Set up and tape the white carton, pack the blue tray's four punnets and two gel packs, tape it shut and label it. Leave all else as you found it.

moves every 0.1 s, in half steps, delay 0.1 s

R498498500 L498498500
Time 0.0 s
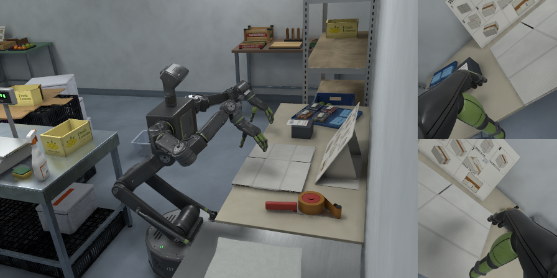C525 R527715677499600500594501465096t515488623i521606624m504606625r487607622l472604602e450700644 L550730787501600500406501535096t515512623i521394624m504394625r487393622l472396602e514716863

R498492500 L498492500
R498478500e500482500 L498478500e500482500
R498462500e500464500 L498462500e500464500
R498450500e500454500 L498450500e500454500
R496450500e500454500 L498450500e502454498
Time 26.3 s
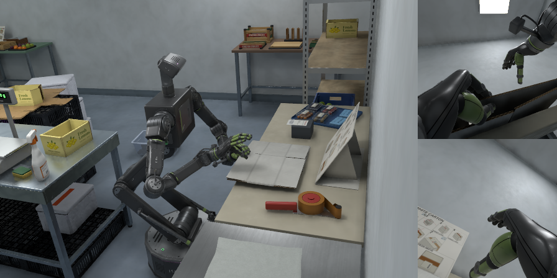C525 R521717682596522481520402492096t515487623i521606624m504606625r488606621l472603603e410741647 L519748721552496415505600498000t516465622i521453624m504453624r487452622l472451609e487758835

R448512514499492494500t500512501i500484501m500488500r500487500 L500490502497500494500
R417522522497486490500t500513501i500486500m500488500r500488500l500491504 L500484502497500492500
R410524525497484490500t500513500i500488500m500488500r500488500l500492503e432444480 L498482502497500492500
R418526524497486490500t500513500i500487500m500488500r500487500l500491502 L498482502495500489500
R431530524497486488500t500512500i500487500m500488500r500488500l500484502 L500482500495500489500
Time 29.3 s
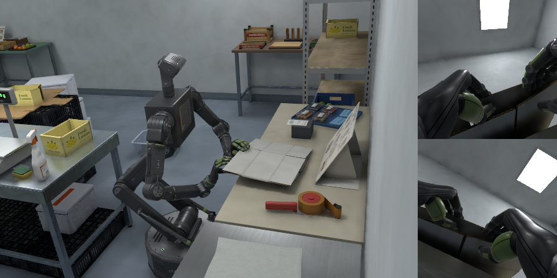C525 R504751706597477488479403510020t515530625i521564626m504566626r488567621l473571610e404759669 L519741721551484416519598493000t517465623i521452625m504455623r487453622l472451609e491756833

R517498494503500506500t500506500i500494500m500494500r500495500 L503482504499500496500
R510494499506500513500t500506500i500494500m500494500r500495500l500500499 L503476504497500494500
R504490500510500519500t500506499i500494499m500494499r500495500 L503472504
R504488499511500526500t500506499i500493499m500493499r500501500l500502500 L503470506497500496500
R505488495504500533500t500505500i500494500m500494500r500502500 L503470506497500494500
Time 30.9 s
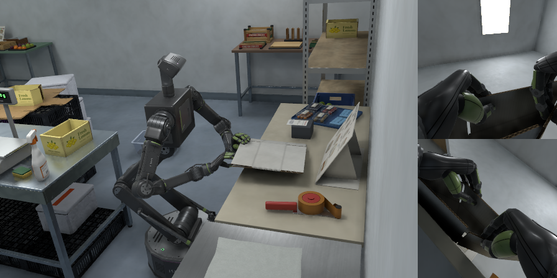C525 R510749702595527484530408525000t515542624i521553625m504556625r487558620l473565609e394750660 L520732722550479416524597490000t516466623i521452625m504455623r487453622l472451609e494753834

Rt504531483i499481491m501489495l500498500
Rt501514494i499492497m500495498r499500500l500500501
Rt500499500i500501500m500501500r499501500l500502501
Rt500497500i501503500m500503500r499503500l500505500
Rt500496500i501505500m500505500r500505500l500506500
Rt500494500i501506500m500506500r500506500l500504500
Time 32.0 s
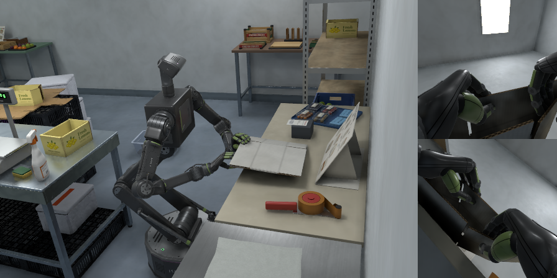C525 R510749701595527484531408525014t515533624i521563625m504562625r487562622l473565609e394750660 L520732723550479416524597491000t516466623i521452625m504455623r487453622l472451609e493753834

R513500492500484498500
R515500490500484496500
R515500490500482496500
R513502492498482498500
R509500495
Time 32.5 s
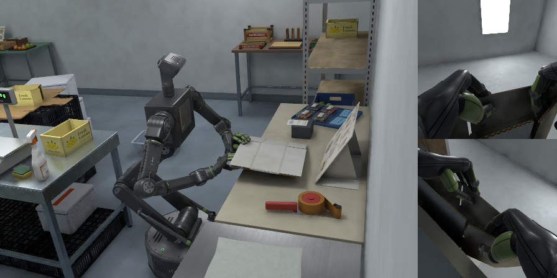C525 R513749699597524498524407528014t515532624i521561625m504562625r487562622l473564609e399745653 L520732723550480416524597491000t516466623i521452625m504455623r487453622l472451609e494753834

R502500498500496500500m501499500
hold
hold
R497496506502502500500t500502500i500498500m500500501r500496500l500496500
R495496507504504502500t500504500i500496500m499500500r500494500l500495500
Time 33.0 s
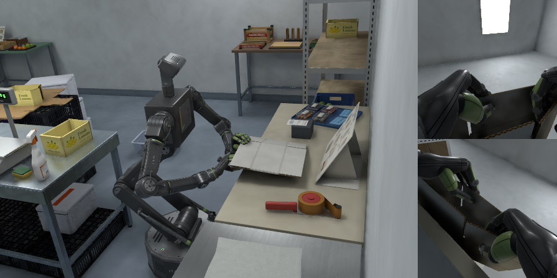C525 R514749699597524502522407530014t515532624i521561625m505561625r487562622l473564609e401742650 L520732723550480416524597491000t516466623i521452625m504455623r487453622l472451609e493753834

R495496509503506504500r500494500l500495500
R495496507503506504500t500503500i500496500r500500499l500495500
R497498506t500503500i500496500l500495500
Rt500503500i500496500l500495500
Rt500503500i500501500l500498500
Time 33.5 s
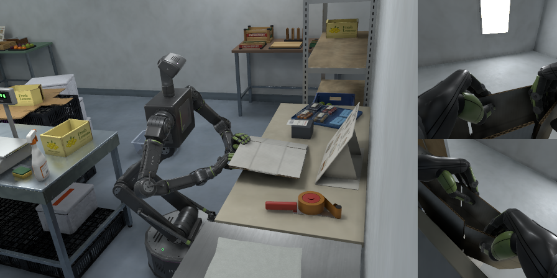C525 R513749700596527499526407526007t515537624i521557625m504561625r487559622l473557610e399745652 L520732723550480416524597491000t516466623i521452625m504455623r487453622l472451609e494753835

Rt500503500l500500499
Rt500504500i500502500
Rt501512495i500491497m501496498r501499500l500499499 Lt499469485i497524486
Rt503526487i499483494m501492497r501497499
R502494500t505535478i498477489m501489495r501495498 L504494502498500500500
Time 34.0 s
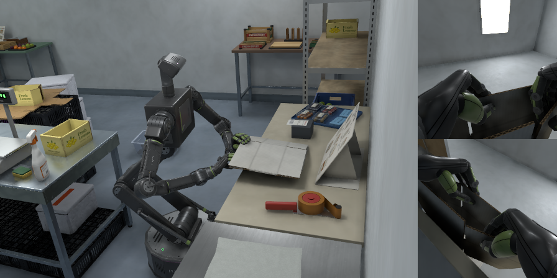C525 R513749700596527499526407526002t515542624i521557625m504561625r487559621l472557609e399745652 L520732723550480416524597491000t516466623i521452625m504455623r487453622l472451609e494753835

R512474497501500506500t505534480m500492497l501497499 L518474500499498506500
R525454497500502514500i498477489e499512510 L532452498502498514500e501498506
R529444495500500516500r500497499e507514511 L538442499504498519500
R529440497500498516500e531488480 L538440501504498519500
R529440497498498516500e555452446 L538440501504496519500
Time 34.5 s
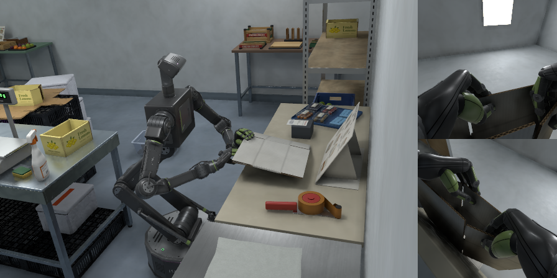C525 R518742699594534499533409526000t516543623i521555625m504557624r488558621l472556609e400746654 L526724722552486416514599493000t516466623i521452625m504455623r487453622l472451609e494753835

R531442498498500518500e566436440 L540440501504496519500
R535436496496500520500 L546432500504496521500
R537432496493498523500 L552426500505496525500
R535436496493498523500 L550428504505498523500e498512466
R529442497494498519500 L541436507504498519500
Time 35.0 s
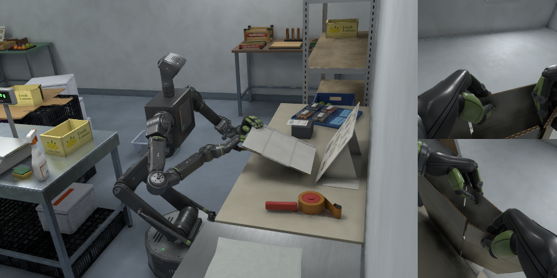C525 R527726699587550500548417530000t516544623i520556625m504557624r488557621l472556609e418729639 L539708721556501417494600498000t516466623i521452625m504455623r487453622l472451609e494754831

R527446497492498519500 L539436507504498519500
R529446497489496521500 L545436508506496521500
R531444498489494521500 L549436510507496521500
R526448499489494521500 L547440512507496521500
R522452501488494519500 L542444515508498519500
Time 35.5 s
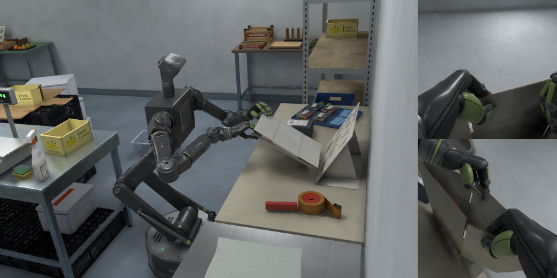C525 R535712698576565499560430539000t515544623i520556625m504557624r488557621l472556609e432712634 L551692722555516418474597502000t516466623i521452625m504455623r487453622l472451609e508741830

R518460500488492517500 L538450515506498515500
R514466502488492515500 L536452517503498510500e530432516
R508472501488492515500t504532481i499476488m501492496 L530460518503498508500e522442517
R504476502486490512500 L526464519503498506500
R500480504485490510500 L522468521501498504500
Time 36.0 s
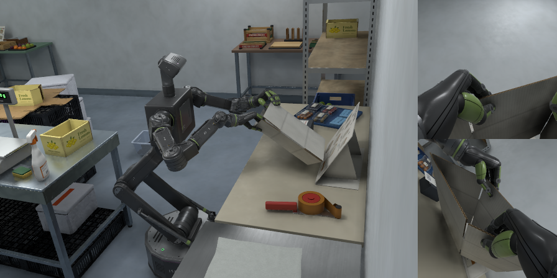C525 R539702698565576497566445550000t515544623i520556625m504557624r488557621l472556609e441699634 L561681724553527420461592505000t516466623i521453625m504455623r487453622l472451609e518722834

R497484506485488510500 L517468524501500504500
R493486505483486510500 L517470528
R489488505481486510500 L514472532502500502500
R485490506479484509500 L512474534t498469486m501512492
R483490506477482509500 L510472535502500502500
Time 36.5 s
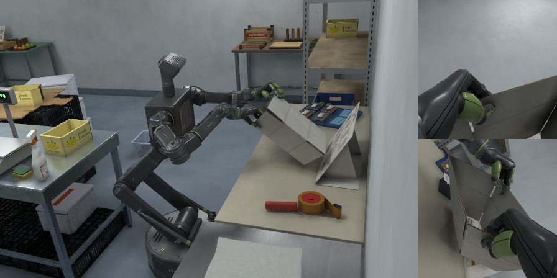C525 R538699699558581493563460566000t515543623i521555625m505557624r488557621l472556609e444692635 L567674731552530420458590507000t516466623i521453625m504455623r487453622l472451609e519714839

R483490504476482511500 L507474539
R481492504476482511500 L505476541
R477492503474480511500e507472505 L505480541500500502500
R476492501474478511500e511476507 L503482543502500502500
R476492499474478511500e511478507 L499486542
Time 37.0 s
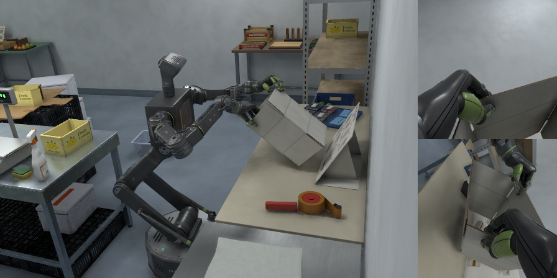C525 R533697700552584485552483584000t515543623i521556625m505557624r488557621l472556609e447685637 L569668740551532420456589508000t515466623i521453624m504455623r487453622l472451609e518708848

R476494497474480511500e515480510 L499488540502500502500
R476494495476480511500e513480510 L497492538
R472496495476478513500e511484507 L493494539502500502500
R465500492476480513500 L487498537504502502500
R457504493476480511500 L480500534506504501500
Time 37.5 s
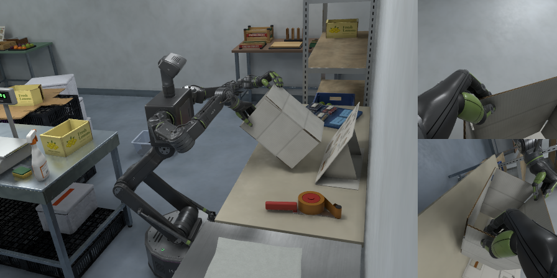C525 R527696698547585476533508594000t515543623i521555625m505557624r488557621l472556609e450680639 L568666750550534420454588509000t515466623i521453624m504455623r487453622l472451609e513703858

R445508491476478511500 L470502533508504501500
R433508492476478511500t505532482l500498500 L462498532512508499500
R424504493476480511500 L454490529514510500500
R420498492478480513500 L451482524514510500500
R416494494480480514500 L447482522514512500500
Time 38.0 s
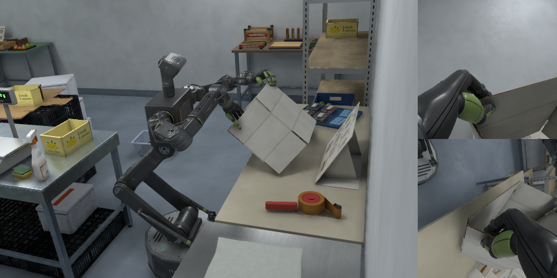C525 R512698696545583467511532594000t515543623i521555625m505557624r488557621l472556609e447678638 L560666758544541421454587519000t515466623i521453624m504455623r487453622l472451609e505696869

R418494494482482512500l501497499e471482492 L449482518514514500500e462448532
R422494494482484512500e468476494 L452482516514512500500e466450528
R428494495484486512500e474480497 L454482515514512502500e473462521
R438494498489488511500 L463486510514510502500
R448492498493490511500 L475486507512508501500
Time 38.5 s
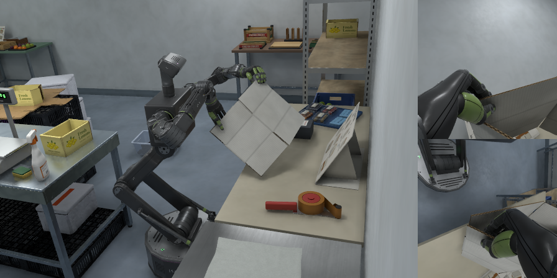C525 R491696695542582461490547588000t515543623i521556625m505556624r488557620l472554609e440673636 L545663762534552422456583535000t516466623i521453624m504455623r487453622l472451609e497684876

R463492493495494511500 L487488506510506503500
R477492493497496510500 L497488506507502505500
hold
R493502495
hold
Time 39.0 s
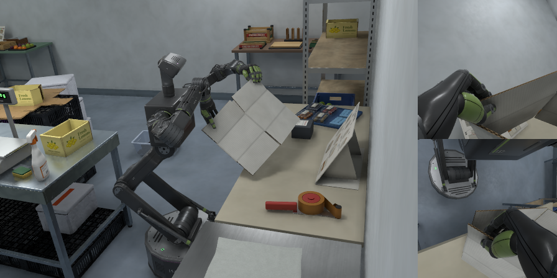C525 R483694695539583461481549585000t515543623i521556626m505556623r488555620l473553608e439671636 L541661762528558424455578544000t516467623i521453624m505456623r487453622l472451609e496681876

hold
R502494496501504506500 L520490502501498504500
R511484495507506511500 L534488498503498510500
R525476497510510513500 L551486492504496515500
R536472500514516516500 L564486488506496517500
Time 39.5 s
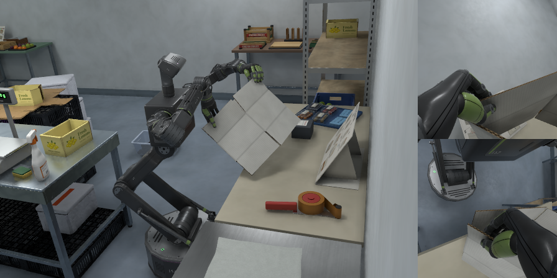C525 R484692695535586463481546587000t515543623i521556625m505556623r488555620l473553608e441671637 L543661761526560424452576544000t516467623i521453624m505455623r487453622l472451609e498679875

R548470504518520520500 L577490483506496521500
R556470507522524521500t506531482i498475487r500498499 L583494478507494525500e541474447
R565470510524528521500e543486525 L590502475507492527500e544474437
R573472509524532521500 L592510471507492527500e544482433
R579476510521534523500 L592520469507492527500
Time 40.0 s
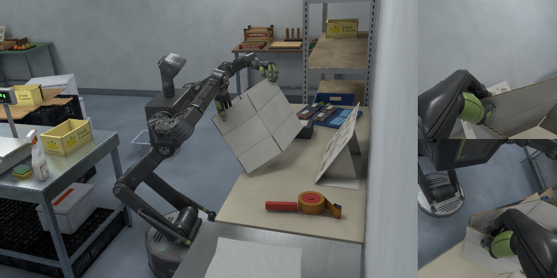C525 R498684697513596475491526596000t515543623i521555625m505556623r488556620l473555609e451668643 L563660755515569429435561546000t515466623i521454624m504455623r487453622l472451609e508674862

R583484512519536525500 L590526469509492527500
R583488512517538522500i498477488 L584534470509492527500
R583492510517538522500 L578538471507492525500
R579496510515534522500 L570540472507492523500t500468485i497522487m501513491
R575500509512532520500e550492552 L561538475507494521500
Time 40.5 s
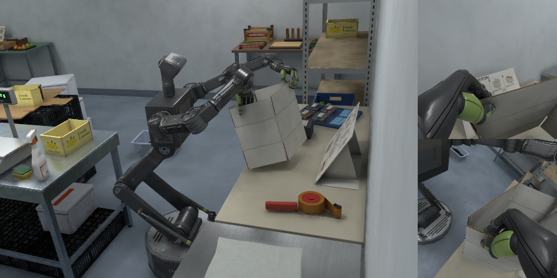C525 R519680701485599493518510598000t515543623i521555625m505556623r488556620l473555609e466666654 L587669747500575434419539545000t515466623i521454624m504455623r487453622l472451609e520673841

R567504508508528517500 L549532480506494517500
R554504507506524513500 L538528485504494513500
R538504505503518510500 L524520489505496509500
R524502503501512506500 L513512494503498506500
R510504503502508502500 L504506499502498502500
